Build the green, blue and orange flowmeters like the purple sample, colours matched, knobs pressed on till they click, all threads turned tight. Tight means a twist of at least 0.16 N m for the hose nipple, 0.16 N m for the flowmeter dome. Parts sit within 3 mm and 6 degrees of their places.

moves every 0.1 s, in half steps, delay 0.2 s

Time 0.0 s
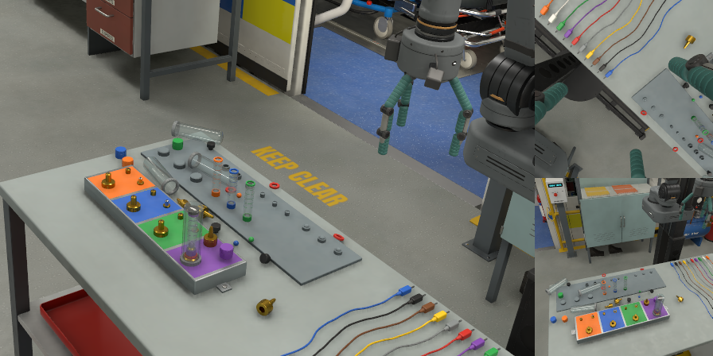C529 R580653562499600500420499439128e625569599

hold
B501500502
B504500507
B508500515
B513500522
B518500529
B522499536
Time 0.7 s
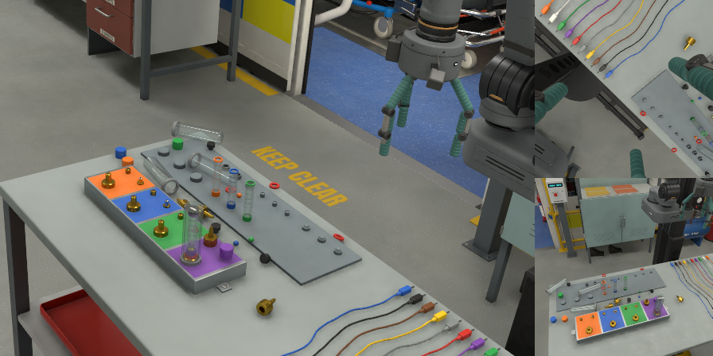C529 R580653561499600500422499437128e624569599

B526498543
B530498549
B534496554
B539494560
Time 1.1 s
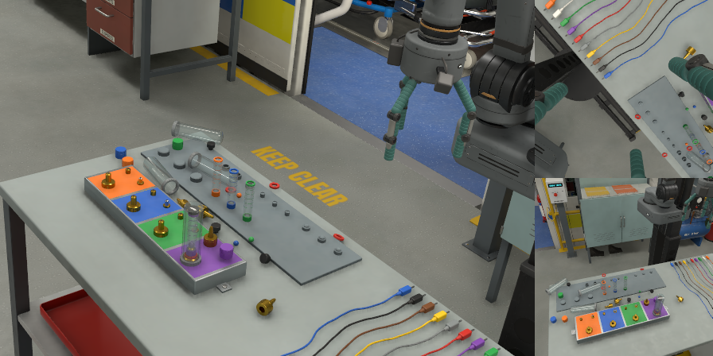C529 R581653558499600500430499428128e620569602

B543491565
B546488569
B549485573
B550481576
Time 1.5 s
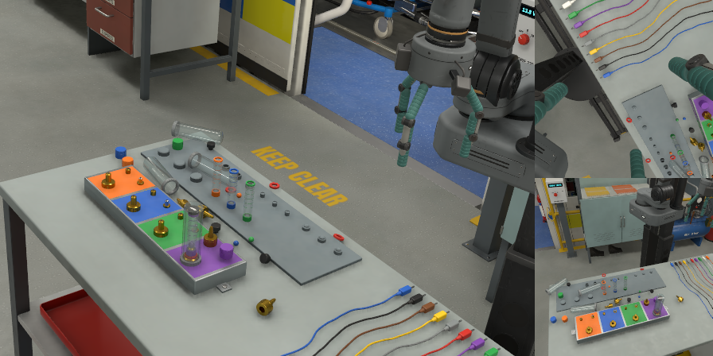C529 R584653557499600500445500416128e614569608

B552477578
B552473580
B552469582
B550466582
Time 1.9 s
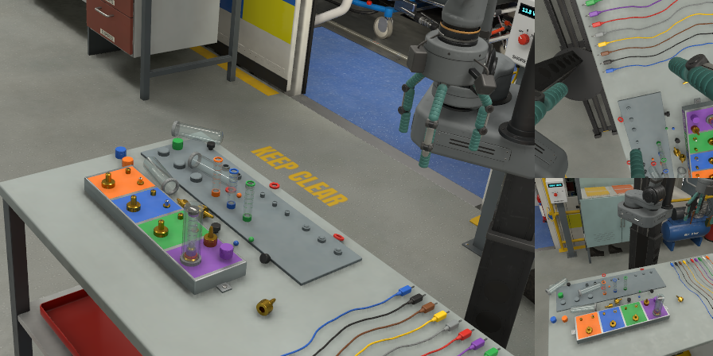C529 R591653561499600500466500406128e608569618

B548462582
B545460582
B542459581
B536458578
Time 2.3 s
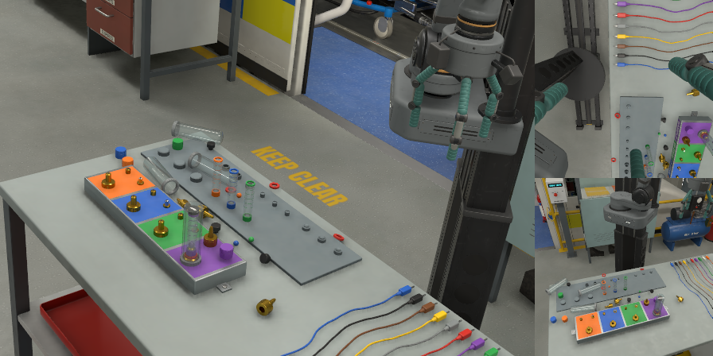C529 R601653572500600500491500400128e603569632

B532457575
B528458572
B524460568
B520462564
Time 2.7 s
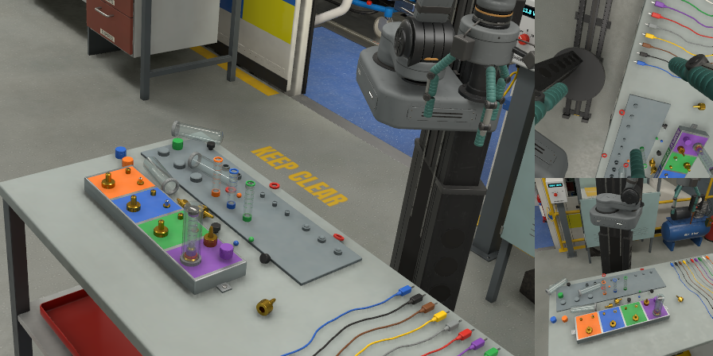C529 R612653589500600499515499401128e601569648

B516465559
B513469552
B509472547
B507476541
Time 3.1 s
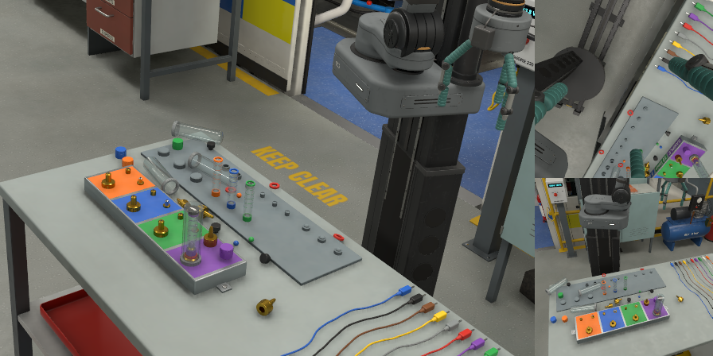C529 R622653605500600499534499406128e600569661

B506481535
B504485528
B502488521
B501492513
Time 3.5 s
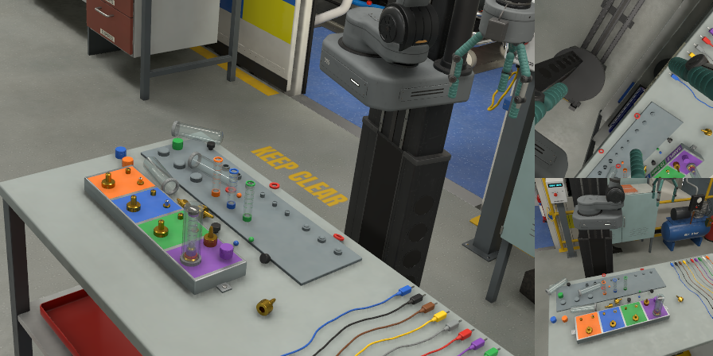C529 R628653617500600499545499411128e600569668

B501497506
hold
hold
hold
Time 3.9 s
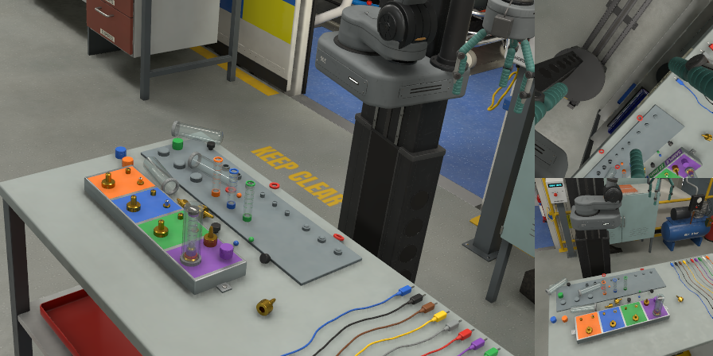C529 R630653620500600499548499412128e601569670

hold
hold
hold
hold
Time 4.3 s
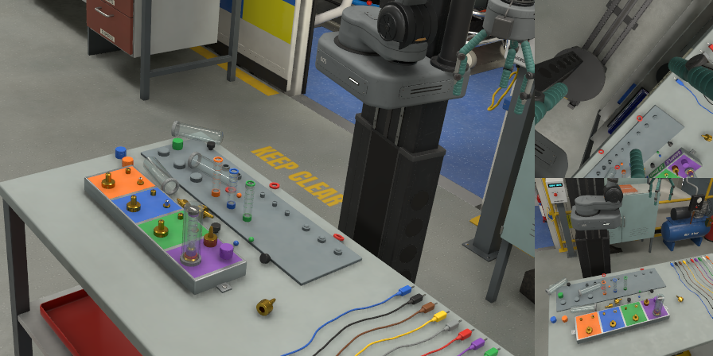C529 R630653620500600499548499412128e601569670

hold
R480504503500500500460
R454510504500500500460
R419518506500504500460
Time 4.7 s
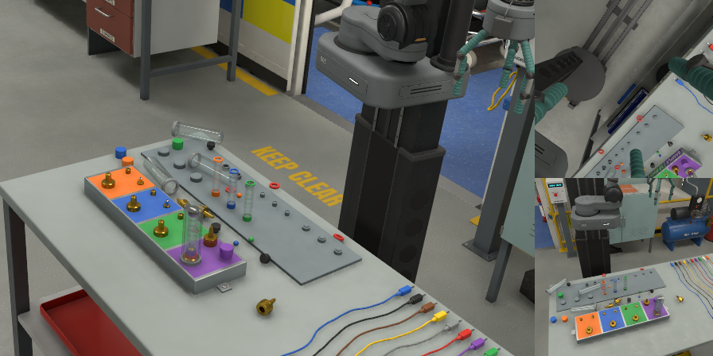C529 R630653620500600499548499412128e600569671

R394524509502508501460
R382526511502512501460
R378528512500514500467
R376528511500514500500
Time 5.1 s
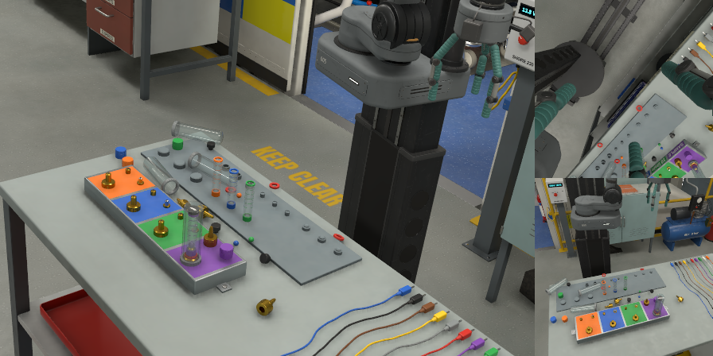C529 R611658621500600500544500410104e589568675

R376528511502514501500
R376528511502516501500
R375530513499516502500
R377530515499516502500
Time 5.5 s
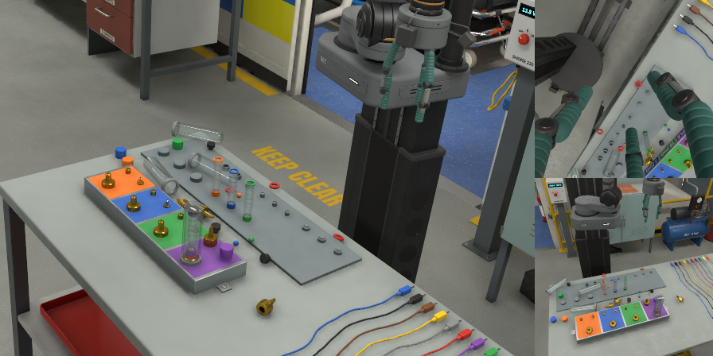C529 R583664623501600500534500406075e578568677

R377530520501516503500
R381532528501516503500
R384534535499516502500
R387534545499514502500
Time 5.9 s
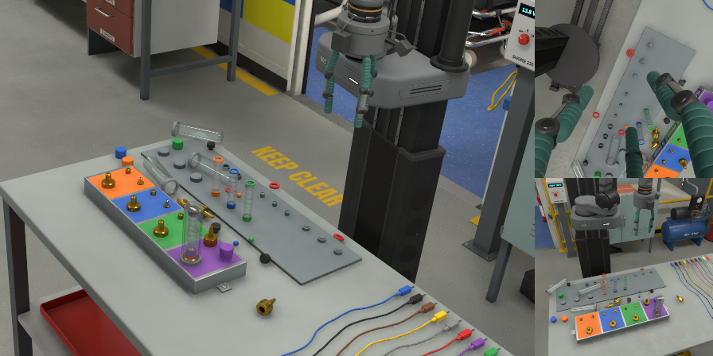C529 R555671627501600500522500402075e567568675

R391534555499516502500
R399536564499516502500
R404538573499516502500
R411538582501516503500
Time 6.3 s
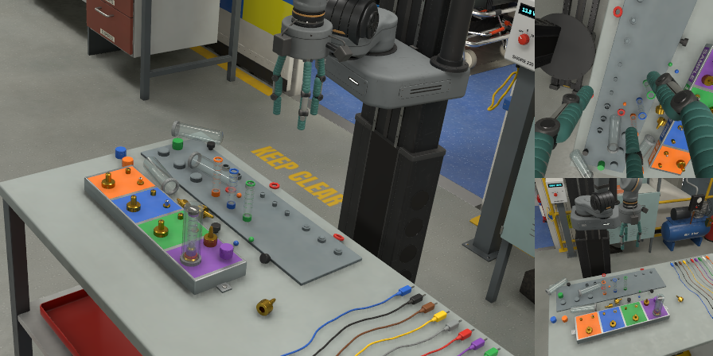C529 R530679638501600500510500400075e554568676

R422538588501514503500
R430540595501514503500
R437538600499514502500
R449534596499512502500e446508529
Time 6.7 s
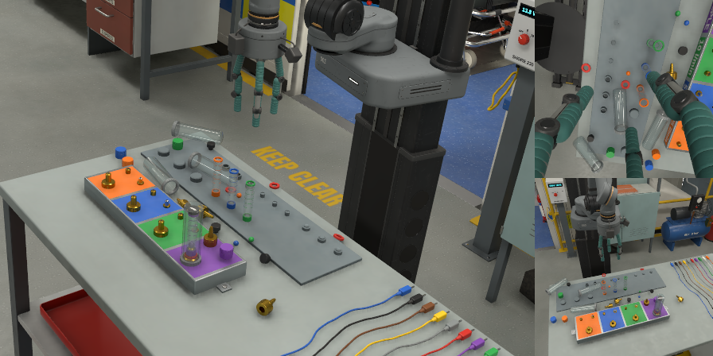C529 R511688656501600500499500400075e539570680

R458532593501510503500e456510520
R465532594502510501500e454512525
R464534602502510501500e444516541
R461536614502510501500e442522553
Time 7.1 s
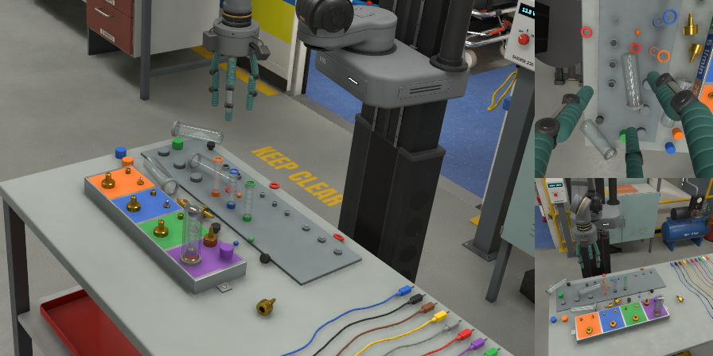C529 R500696678501600499489499401075e527572687

R460536617502512501500e446528559
R461536614502512501500e453534563
R463538610504512501500e456536567
R468546595504510501500e454540564
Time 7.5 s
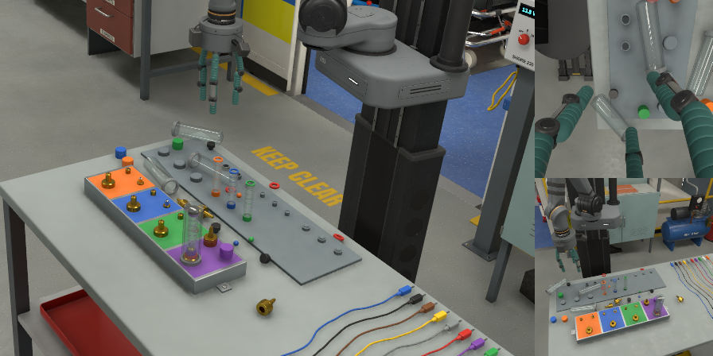C529 R491704703501600498481499402075e514578701

R475558572504510501500
R484562543502508501500
R491554518
R497536503
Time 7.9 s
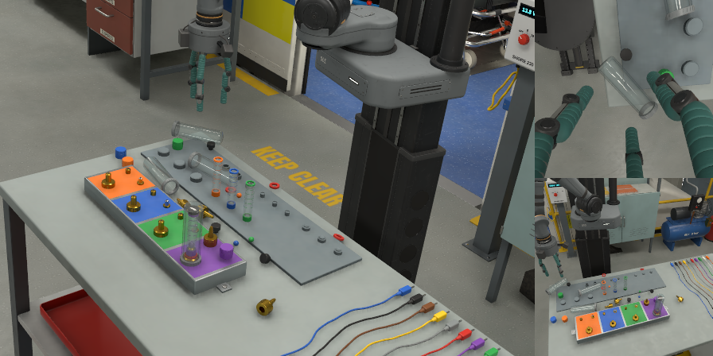C529 R485716722501600499473499404075e502588715

hold
R501502498501500503500
hold
hold
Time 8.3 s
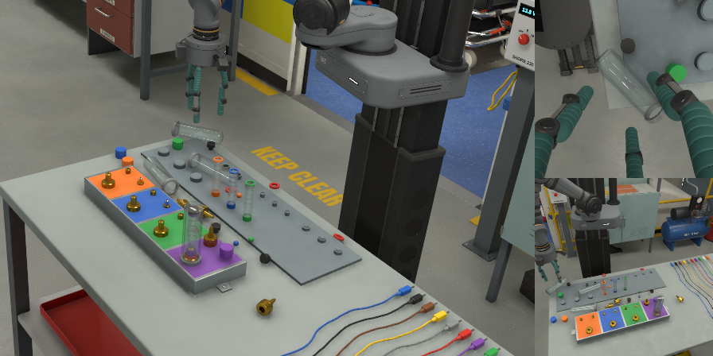C529 R484722723501600500472500404075e500592716

hold
R503516499
R505536498
R508548497
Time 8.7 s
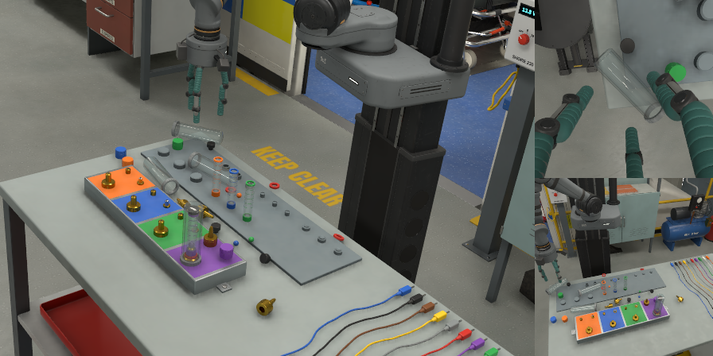C529 R484722723500600500472500404075e499593716

R508550497
R507546498
R504538500
R501524498500500500500
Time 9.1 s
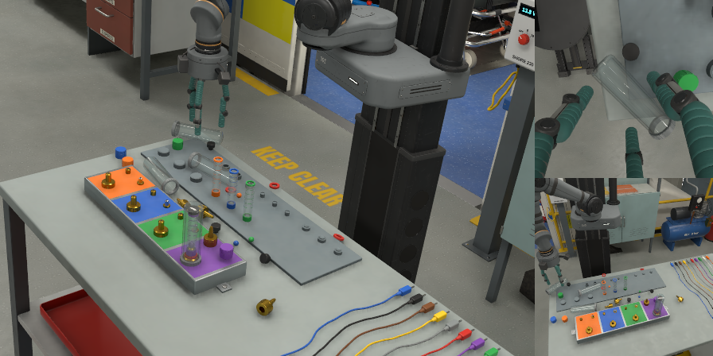C529 R486733722500600500472500404075e494602719

R501510498
R500502500
hold
hold
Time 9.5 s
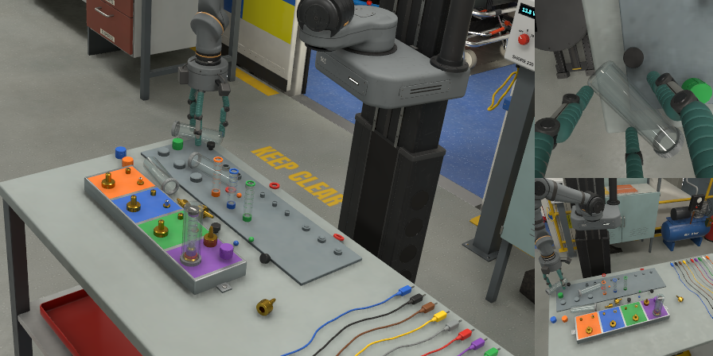C529 R486737722500600500472500404075e494605719

R500500500500500500474
hold
hold
hold
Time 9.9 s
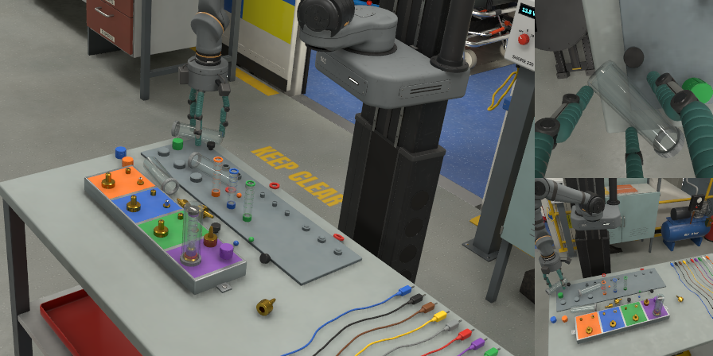C529 R486737722500600500472500404072e494605719

hold
hold
hold
hold
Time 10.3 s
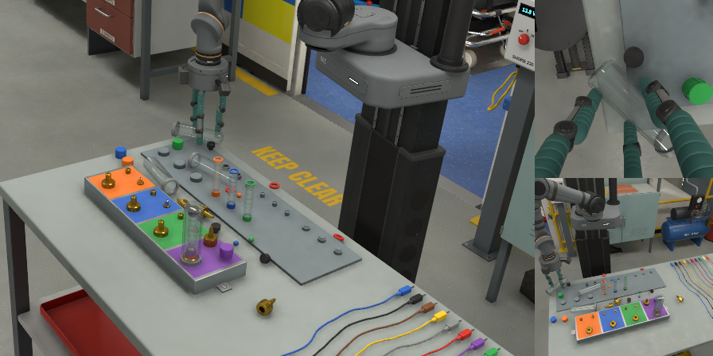C529 R486737722500600500472500404053e494605719

R500500500500500500495
hold
hold
hold
hold
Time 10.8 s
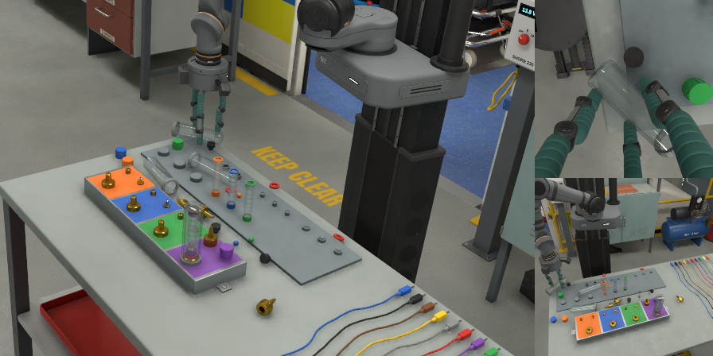C529 R486737722500600500472500404052e494605719

R500480500
R501456496500502500500e526460482
R508430486500504500500e547442466
R515414471500506500500e558428454
R526424448500510500500
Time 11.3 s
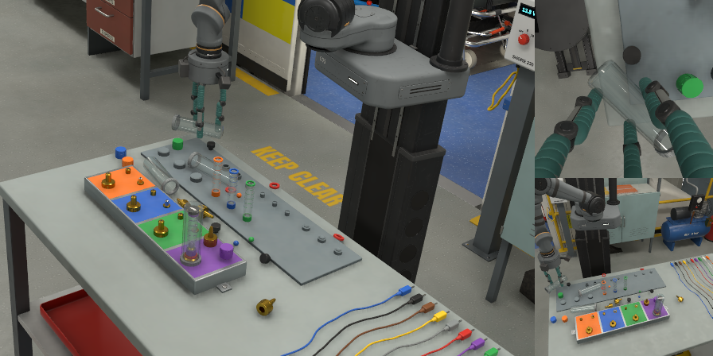C529 R486728721500600500471500404052e500597715

R536446428501512498500
R541468413501510498500
R544484406501510498500e549484420
R547492404500510500500e558494419
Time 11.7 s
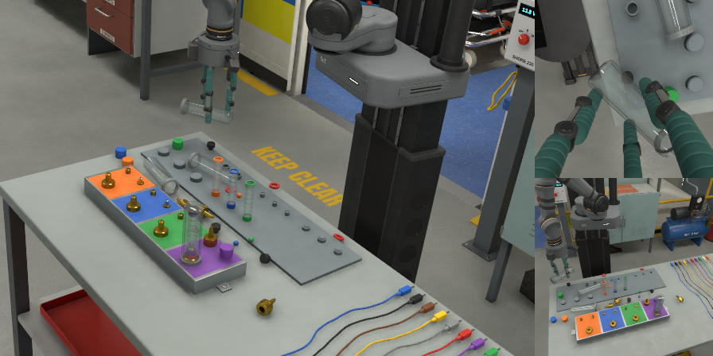C529 R494715706500600500464500407052e512585700

R549492403498510499500e556496425
R547492404498510499500e550496429
R546494406500510500500e553498428
R546494406500510500500e556500431
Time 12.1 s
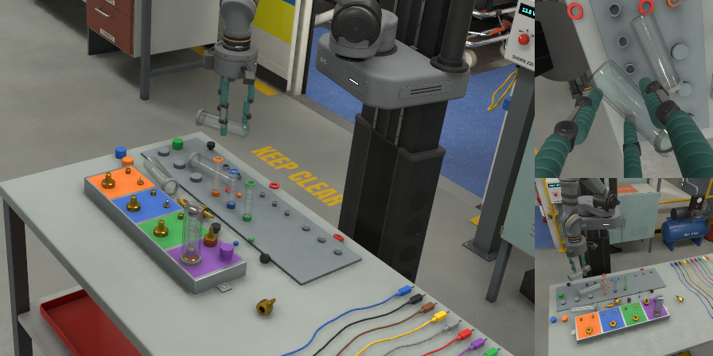C529 R504713685500600500456500410052e524584683

R547492404500510500500e555502433
R545492404498510499500e553498439
R544494406498510499500
R544494406498512499500
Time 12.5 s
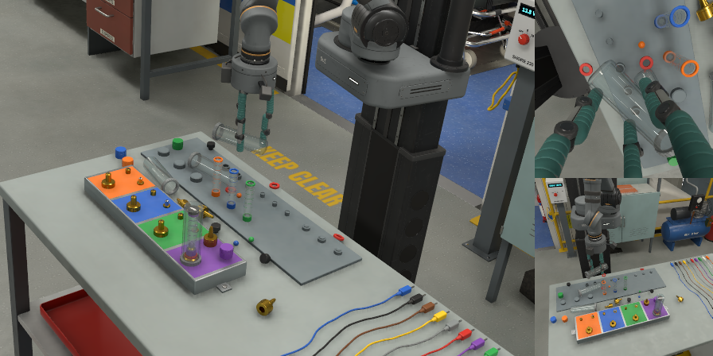C529 R515712664500600501449500414052e537584668

R545494404498512499500
R547494404498510499500
R544494406500510500500
R545492404500510500500
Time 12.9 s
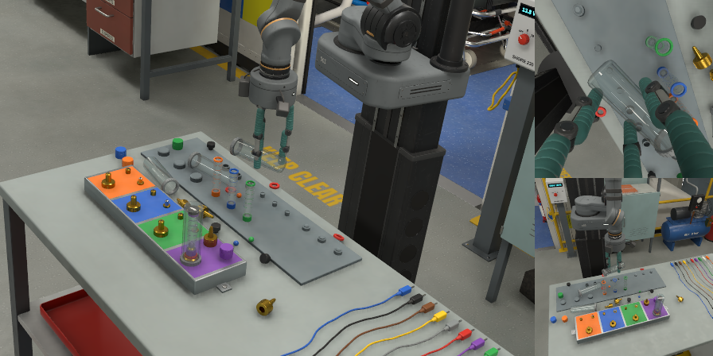C529 R526711642500600501442501418052e548584655

R545494404497510501500
R544502406497510501500
R544512407498512499500
R538536416498512499500
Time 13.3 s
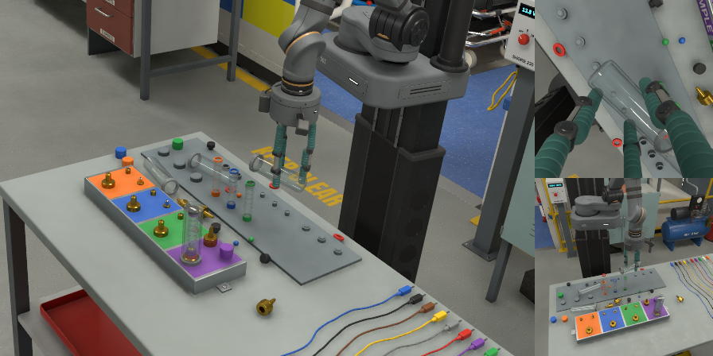C529 R536710621500600501436500423052e558587644

R532560431498510499500
R522582453499504502500
R510590474
R504574491499500502500
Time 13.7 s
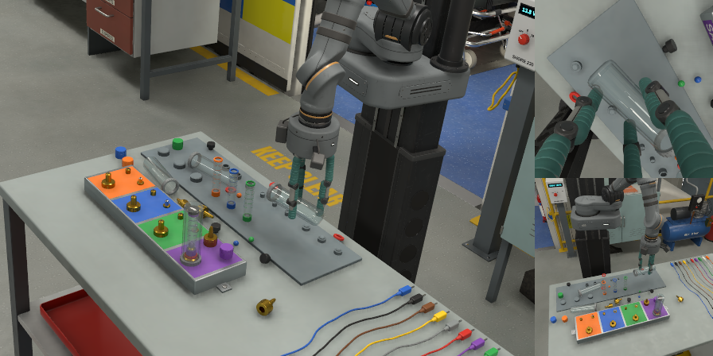C529 R544722606500600502431501428052e560598631

R498552499e495546485
R497526501
hold
hold
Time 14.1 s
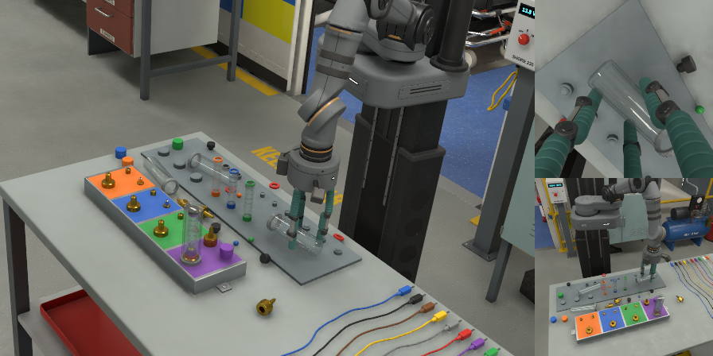C529 R545734604499600502431501428052e559608626

hold
hold
hold
R500506500
R500512500
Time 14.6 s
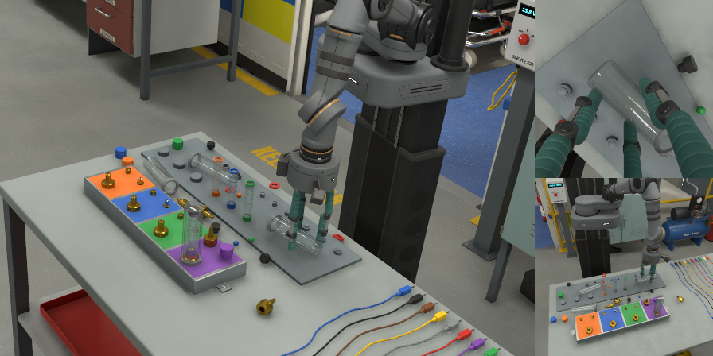C529 R544734605499600502431500428052e559608626

R500512500
R500510500
R500506500
R500502500499500502514
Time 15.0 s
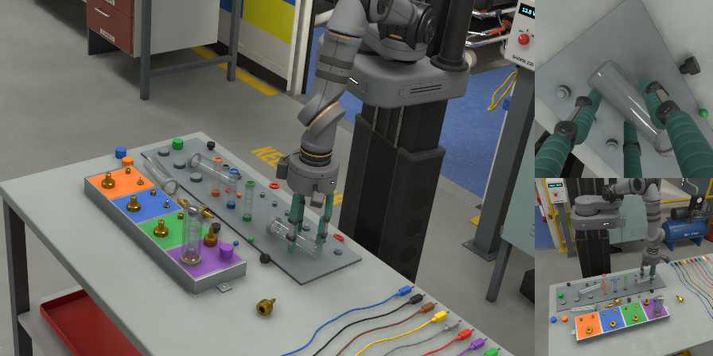C529 R544737605499600502431501428052e559610625

hold
hold
hold
R500500500
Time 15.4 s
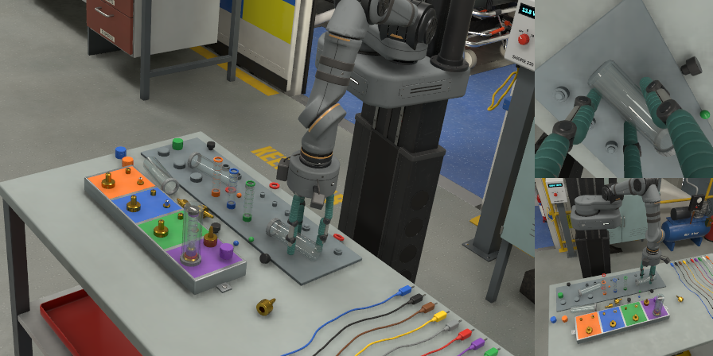C529 R544737605498600501431500428061e559610625

hold
hold
hold
R500480500499500497500
R499458502497500497473
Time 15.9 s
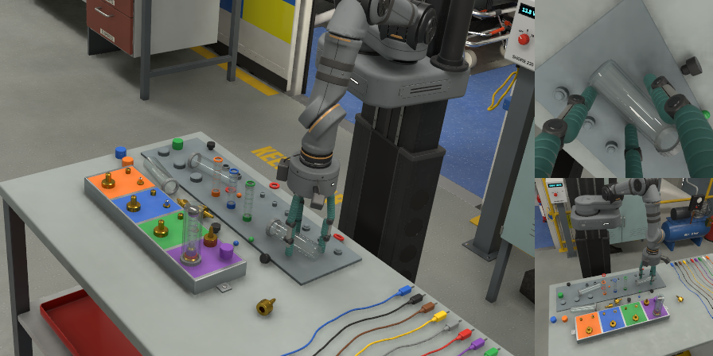C529 R544737605498600501431500428066e559610625

R498448512499492497500
R495448526501484498500
R491466548500476500500
R488488572500472500500
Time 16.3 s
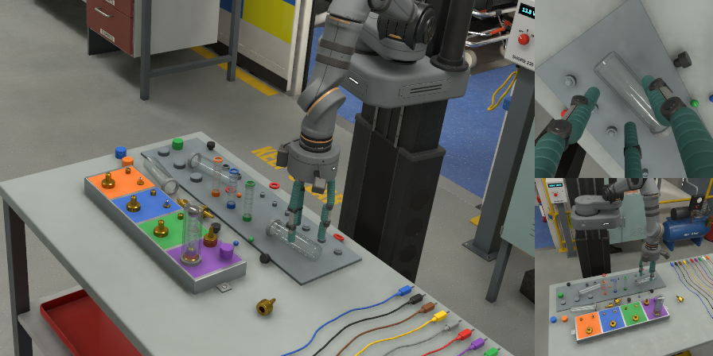C529 R544727607500600500435500424052e559601630

R485502591501468498500
R481506600501466498500
R481508602500464500500
R483508602500464500500
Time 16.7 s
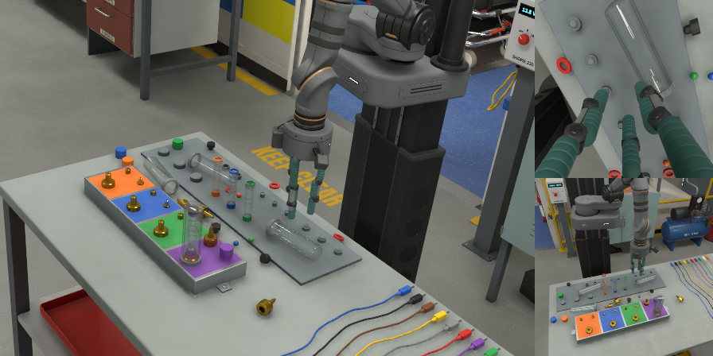C529 R540726626500600499455500411039e552596639

R483506602503464499500
R483508602501464498500
R481508600501464498500
R482506598502464501500
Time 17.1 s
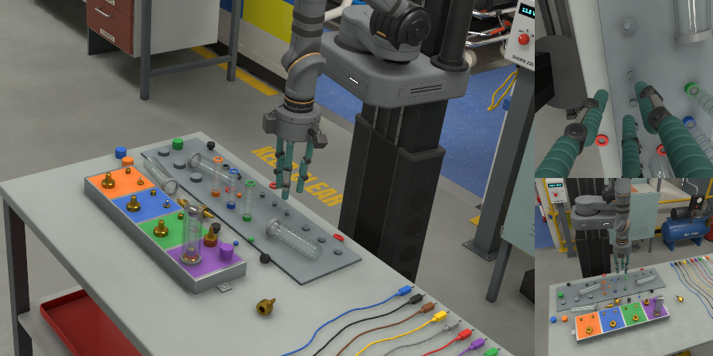C529 R536728649500600499481499402039e540595652

R483506590502468501500
R484508575502472501500
R483516545502478501500
R490522522503486499500
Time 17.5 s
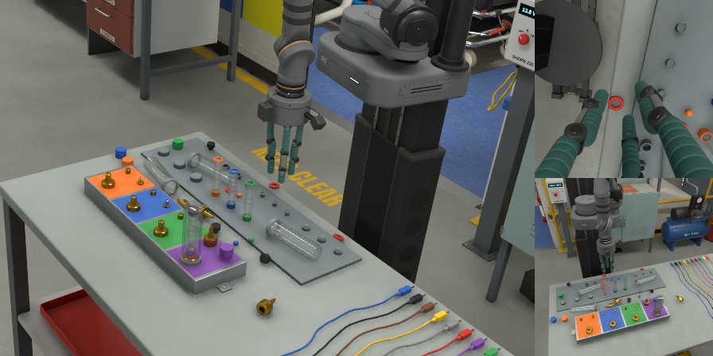C529 R532730669500600499505499400039e539597671

R495516507
R499506502502498501500
hold
hold
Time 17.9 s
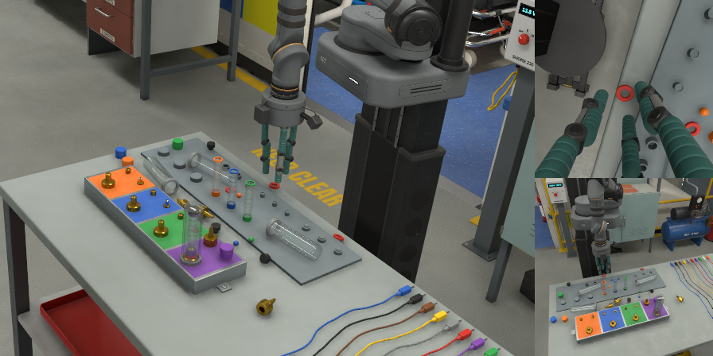C529 R531733672500600500512500401039e539601674

hold
hold
R498512499
R496526499
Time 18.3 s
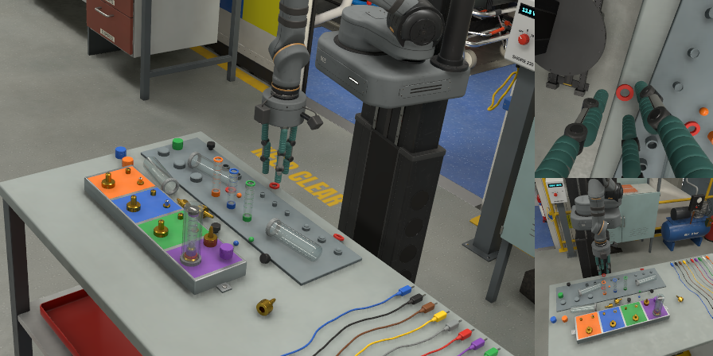C529 R531733672500600500512500401039e539601674

R499532497
R501528498
R500518500
hold
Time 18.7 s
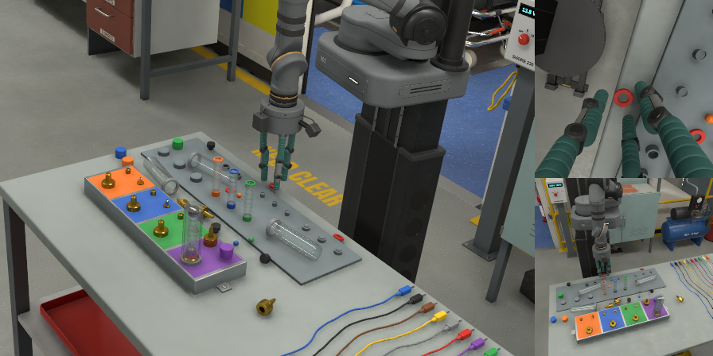C529 R531739671500600500512500401039e539607673

R500502500
hold
hold
R498500499500500500481
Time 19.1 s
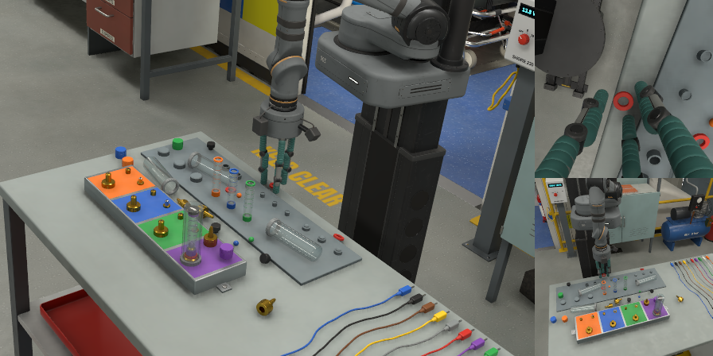C529 R531740671500600500512500401039e539608673

hold
R500500500
hold
hold
hold
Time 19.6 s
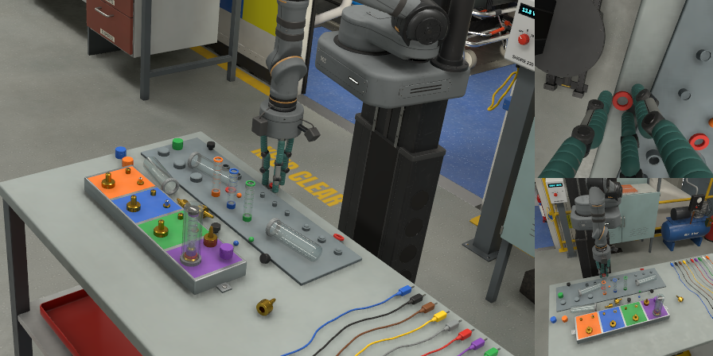C529 R531740671500600500512500401023e539608673

hold
hold
R500480500
R500456500
R496432499
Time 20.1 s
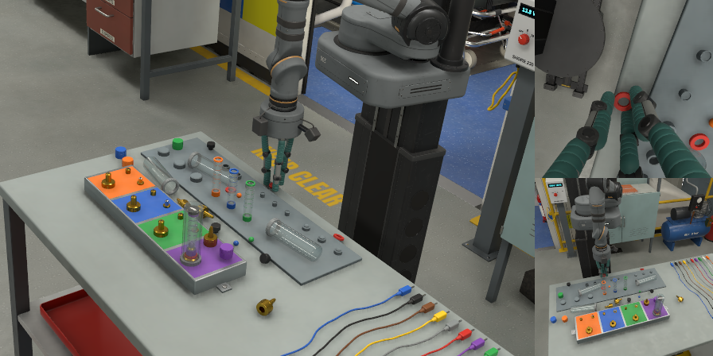C529 R531739671500600500512500401023e539606673

R489418494
R483430489
R478448485
R475458486
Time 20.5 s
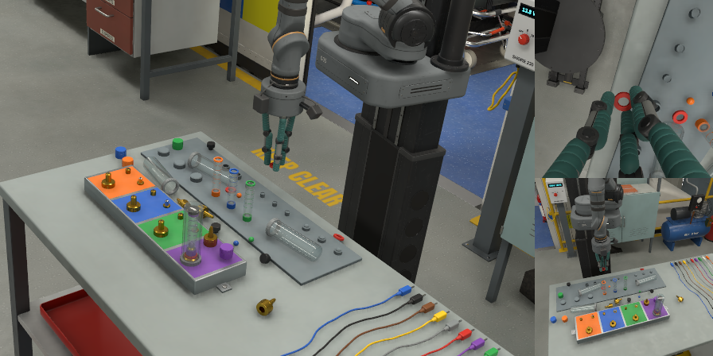C529 R529723670499600500512500401023e538591672

R471462485e485468490
R452466473e506478489
R432468455e501492481
R418478445e486506475
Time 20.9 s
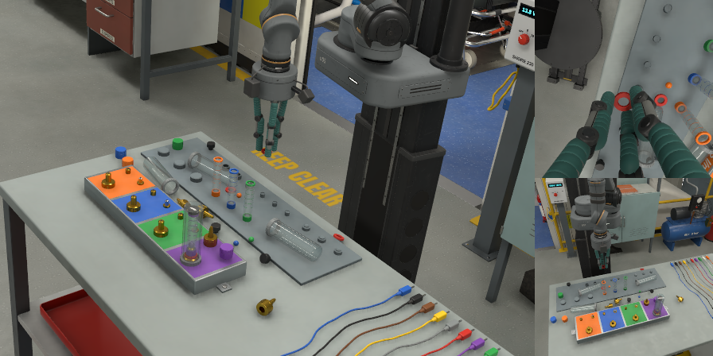C529 R521714666500600500512500401023e536583669

R412492445
R412496445
R412496445
R412498445
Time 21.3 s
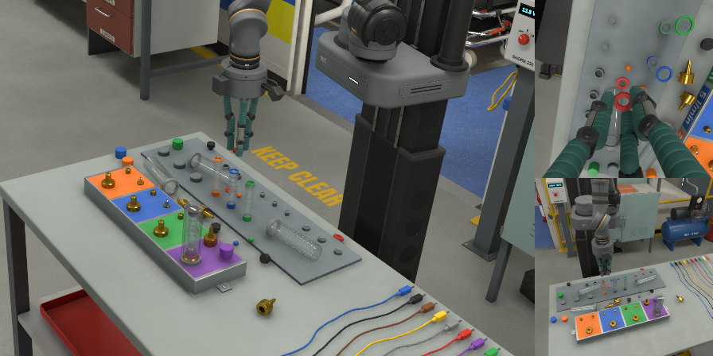C529 R502710653501600501512501401023e530586663

R412498445
R411498447
R411496447
R414496446
